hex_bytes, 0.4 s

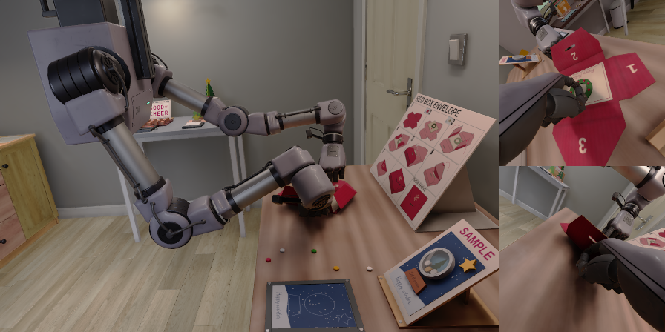R 113 455 797, -2 98 21, 24 -20 95, 0, tips 33 78 95, 26 108 122, 5 40 64, -11 38 59, -27 36 55. L 204 440 995, -1 100 8, 29 -7 96, 0, tips 33 -78 94, 26 -110 121, 5 -40 64, -11 -37 59, -27 -36 55. Base. Camera 456, -3 33 94, 99 10 0

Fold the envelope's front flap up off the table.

7E886E7AA800800800FF88008008007FC80F802800800800800800800800800800800800800800800800FFF800800800800800800800800800800800800800800800800800800
